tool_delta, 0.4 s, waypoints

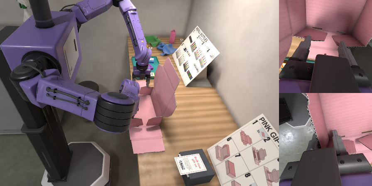R -9 727 636, -1 99 12, 99 -1 11, 36. L 56 694 858, 1 100 0, -99 1 -12, 72. Base. Camera 1632, 5 66 75, 100 -7 0

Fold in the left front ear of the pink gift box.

R473503436499509530524 L499502508499500500501 B500500500
